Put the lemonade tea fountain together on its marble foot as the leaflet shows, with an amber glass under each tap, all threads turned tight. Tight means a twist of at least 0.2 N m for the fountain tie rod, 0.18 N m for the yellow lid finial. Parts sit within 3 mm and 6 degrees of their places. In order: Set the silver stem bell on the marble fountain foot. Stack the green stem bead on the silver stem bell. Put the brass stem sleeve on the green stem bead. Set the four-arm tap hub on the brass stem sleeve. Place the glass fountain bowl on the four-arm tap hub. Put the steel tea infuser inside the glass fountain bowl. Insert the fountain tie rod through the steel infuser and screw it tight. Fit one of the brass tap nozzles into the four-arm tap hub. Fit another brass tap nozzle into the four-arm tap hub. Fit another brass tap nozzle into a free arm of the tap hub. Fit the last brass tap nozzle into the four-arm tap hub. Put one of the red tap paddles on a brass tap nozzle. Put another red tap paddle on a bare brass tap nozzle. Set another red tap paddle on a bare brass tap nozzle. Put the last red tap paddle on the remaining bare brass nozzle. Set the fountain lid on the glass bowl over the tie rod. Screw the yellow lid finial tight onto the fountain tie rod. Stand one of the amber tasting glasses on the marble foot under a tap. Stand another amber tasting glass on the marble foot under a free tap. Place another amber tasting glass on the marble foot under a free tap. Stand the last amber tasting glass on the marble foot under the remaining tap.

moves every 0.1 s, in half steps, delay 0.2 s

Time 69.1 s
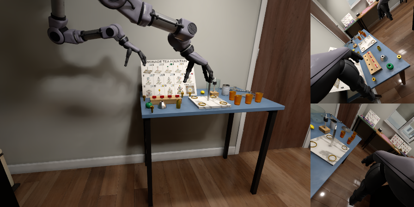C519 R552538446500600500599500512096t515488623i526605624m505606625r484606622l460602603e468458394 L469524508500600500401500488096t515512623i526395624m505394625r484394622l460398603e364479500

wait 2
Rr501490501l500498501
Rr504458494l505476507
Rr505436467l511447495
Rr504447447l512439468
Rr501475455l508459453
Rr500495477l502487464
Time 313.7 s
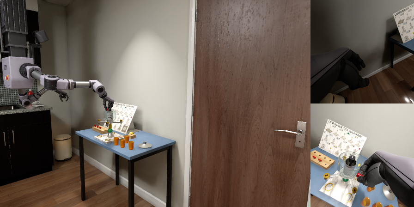C508 R405568657483597520568496573002t515539624i521556625m505555625r488543556l472540550e323511597 L238568820518597485429503429033t515477624i523429625m505429625r489460566l473462559e162564761

R502552498
R502528500
R500510500500500500500
hold
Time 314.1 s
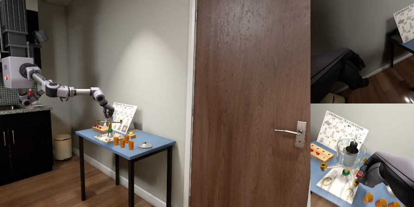C508 R405582656483597520568497573002t515539624i521556625m505555625r488543556l472540550e322523602 L238568820518597485429503429033t515477624i523429625m505429625r489460566l473462559e162564761

hold
hold
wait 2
R500502500500498500500
R500508500
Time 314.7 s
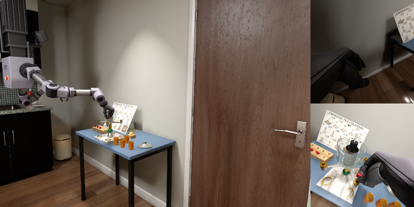C508 R405582656483597520568497573002t515539624i521556625m505555625r488543556l472540550e321524603 L238568820518597485429503429033t515477624i523429625m505429625r489460566l473462559e162564761

R500512500500496500500
R498512500
R498512500
R500512500
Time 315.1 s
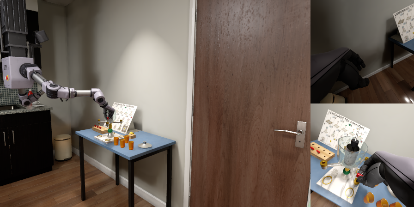C508 R405584656483597520566496575002t515539624i521556625m505555625r488543556l472540550e322525604 L238568820518597485429503429033t515477624i523429625m505429625r489460566l473462559e162564761

R500512500502500500500
R500510500
R500512500
R500512500
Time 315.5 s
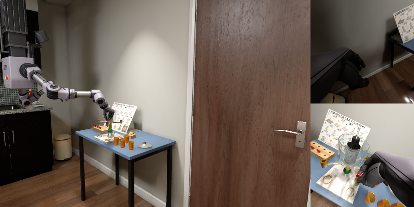C508 R405586656483596520566496575002t515539624i521556625m505555625r488543556l472540550e322527606 L238568820518597485429503429033t515477624i523429625m505429625r489460566l473462559e162564761

R500512500
hold
hold
R500500500
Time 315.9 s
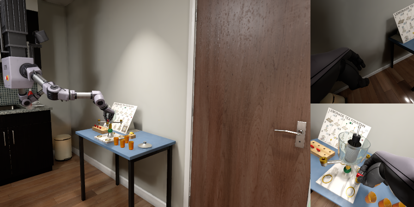C508 R405589656483596521566496575002t515539624i521556625m505555625r488543556l472540550e321528607 L238568820518597485429503429033t515477624i523429625m505429625r489460566l473462559e162564761

hold
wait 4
Rt501510497i500494498m500495498 L492512514t500498500i500502500m500502500
Rt500502500i500499500m500499500 L482524532t500495500i500504500m500505500
Rt500499500i500501500m500501500 L470540552
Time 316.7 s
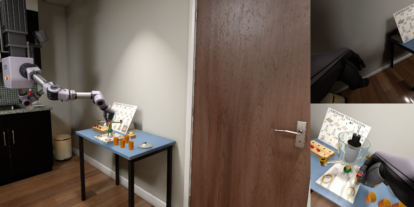C508 R405588656483596520566496575002t515539624i521556625m505555625r488543556l472540550e321528607 L238568821518597485429503429033t515477624i523429625m505429625r489460566l473462559e162564761

L464552566498498500500t501500500i500499500m500499500
Rt500500499i500501499m500501499 L459560574t500496499i500502500m500502499
Rt500499500i500501500m500501500 L459560578t500499500i500501500m500501500
Rt500496500i500504500m500504500 L459560578500498500500i500501500m500501500
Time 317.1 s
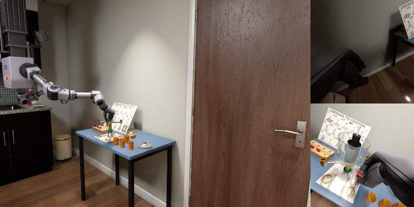C508 R405588656483596520566496575005t515537625i521558625m505557626r488543556l472540550e321528607 L231578832518597484430501429026t515474624i522432625m505433625r489460566l473462559e155560765

R500498498t500492500i501506500m500507500r500498504l500499504 L459558576t500494499i500502500m500503500r500500499l500500499
R504484496t500494500m500506500r500497506l501498505 L459560576500498500500t500500501i500501500m500501500r500500501l500500501
R510470490i500503500m500503500r500498508l501498506 L459560578498498500500t500498500r500500501l500500501
R520460482l500499505 L461560576t500503501r500500501l500500501
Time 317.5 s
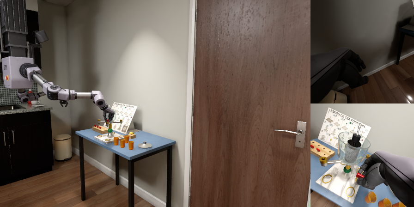C508 R405588655483596520566496575015t515532625i522562625m505562625r488542558l472539552e321528607 L223590848518597483430501428020t515470624i522434625m505435625r489460565l473462559e152555771

R530460472r500500504 L463556572
R544470462l500500503 L470542552
R550482458 L480528536500498500500
R544490464r500500501 L490514518
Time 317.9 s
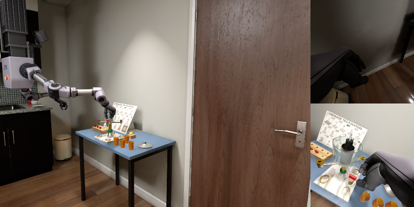C508 R410580651483596520566496575019t514530625i522564625m505563625r489540565l473538558e324524607 L215602863519597482431500428021t515471625i522434625m505435625r489460566l473462560e159551779

R530496476 L498504506
R514500488
R504500496
hold
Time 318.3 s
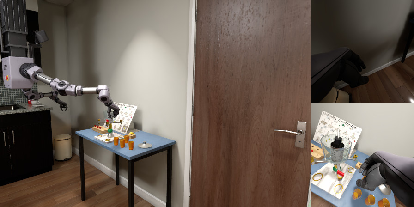C508 R418578644483596521566495575019t514530625i522564625m505563625r489540566l473538560e333520623 L213605867519597482431500427022t515472625i522434625m505435625r489460566l473462560e162549782

hold
hold
B500497500
B500492500
B501485500
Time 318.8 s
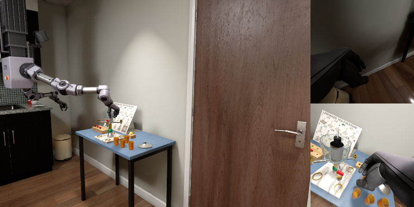C508 R418578644483596520566496575019t514530625i522564625m505563625r489540566l473538560e333520623 L213605867519597482431500427022t515472625i522434625m505435625r489460566l473462560e162549782

B501478500
B501471500
B502465500
B502461500
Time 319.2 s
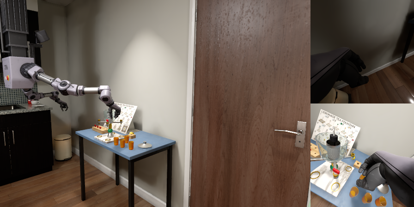C508 R422579640483596520566496575019t514530625i522564625m505563625r489540566l473538560e337520619 L217605863519597482431500427022t515472625i522434625m505435625r489460566l473462560e166549778

L502500500 B502455501
B502451501
B503445500
B503441500
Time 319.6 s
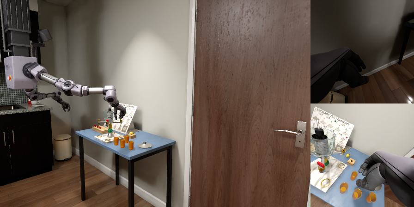C508 R434579630483596520566496575019t514530625i522564625m505563625r489540566l473538560e349520609 L229605853519597482431500427022t515472625i522434625m505435625r489460566l473462560e179549768

B503436500
B503433501
B503432500
B503430500
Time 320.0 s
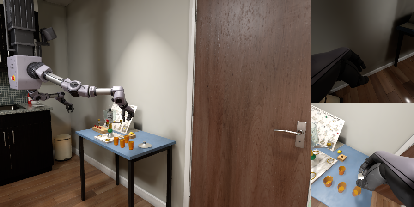C508 R453579615483596520566496575019t514530625i522564625m505563625r489540566l473538560e368520593 L248605837519597482431500427022t515472625i522434625m505435625r489460566l473462560e198549752

B503426500
B503426501
B504424501
B504424501
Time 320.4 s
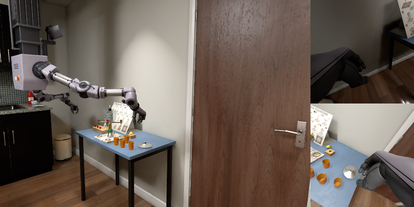C508 R476578595483596520566496575019t514530625i522564625m505563625r489540566l473538560e391520574 L271605818519597482431500427022t515472625i522434625m505435625r489460566l473462560e220549733

B503424500
B503424500
B503425500
B504428501
